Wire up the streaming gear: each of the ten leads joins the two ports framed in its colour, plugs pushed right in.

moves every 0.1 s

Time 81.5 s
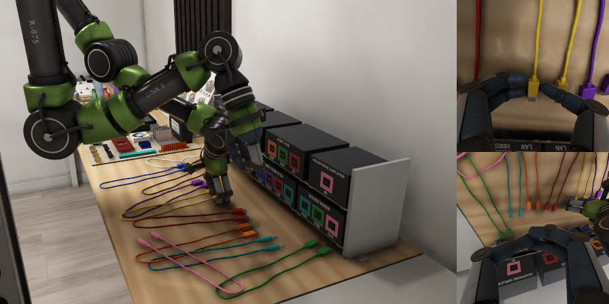C522 R514584443508595530454476586000t500493629i512503630m488503630e422561439 L496632499505600503459500591019t500519629i512483631m488483631e430540514

L498502500t500496501i500505500m500505500
L498501500t500496501i500505500m500505500
Lt500496501i500505500m500505500
Lt500498499i500502499m500503499
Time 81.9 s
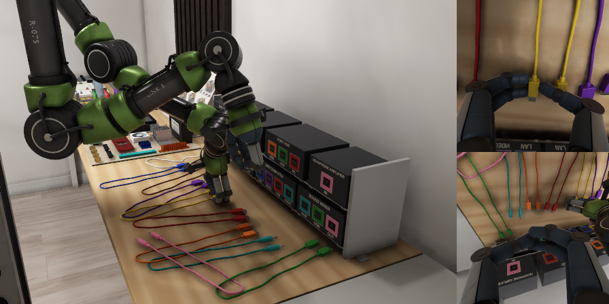C522 R514584443508595530454476586000t500493629i512503630m488503630e422561439 L496632499505600502459500591012t500516629i512487631m488487632e429541514

Lt500492495i500506496m500506496
Lt500488491i500509493m500509493
L499501500t500487492i500510494m500510494
hold
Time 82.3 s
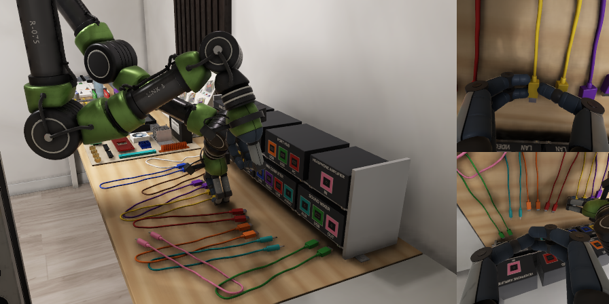C522 R514584443508595530454476586000t500493629i512503630m488503630e422561439 L496632499505600502459500591009t500514627i512488630m488488630e429541514

L499501500
hold
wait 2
L499502500
hold
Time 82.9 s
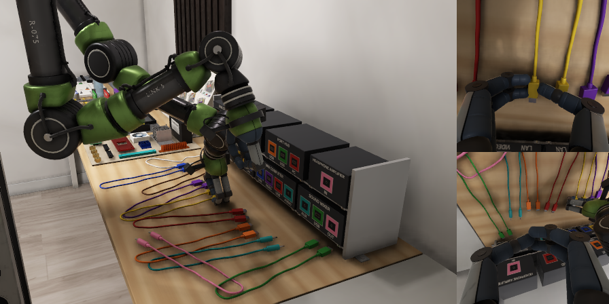C522 R514584443508595530454476586000t500493629i512503630m488503630e422561439 L496632499505600502459500591009t500514627i512488629m488488630e429540514

hold
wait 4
L498494501
L499486503
L499472507
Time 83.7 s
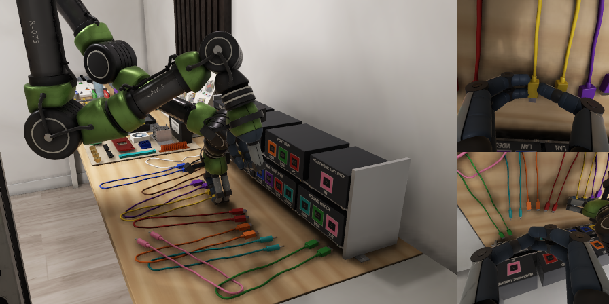C522 R514584443508595530454476586000t500493629i512503630m488503630e422561439 L496631499505600502459500591009t500514627i512488630m488488630e428542515

L500461514499501498500
L499455528498502495500t500491496m500509495
L499457542496504493500t500490495m500510494
L500470557497502495500t500489494
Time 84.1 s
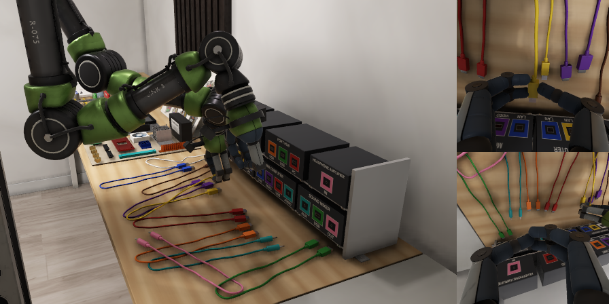C522 R514584443508595531454476586000t500493629i512503630m488503630e422561439 L497617506509600500461504592009t500514627i512488630m488488630e419549522

L502486564498499499500i500510495
L505501563t500489494
R500500500 L508510554500499500500
L511514540
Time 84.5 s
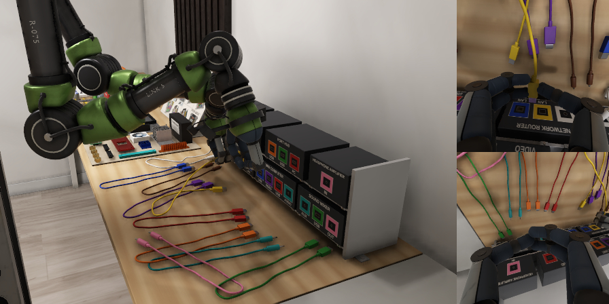C522 R514584443508595530454476586000t500493629i512503630m488503630e422561439 L498615527510599497460506591009t500514627i512488630m488488630e415552530

L514513526t500491495m500509495
L511508513t500492497i500508496m500508496
L506504506t500493497m500507496
hold
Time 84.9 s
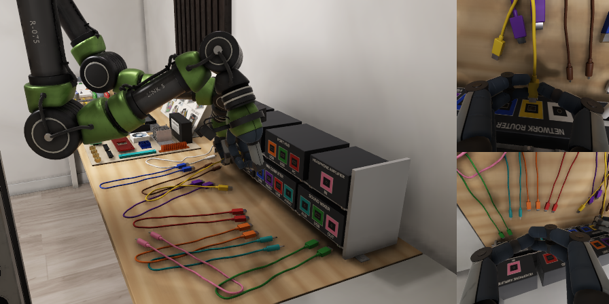C522 R514584443508595530454476586000t500493629i512503630m488503630e422561439 L502619534510599498460506592009t500515628i512488630m488488630e419551532

hold
hold
hold
L501499501500500501500
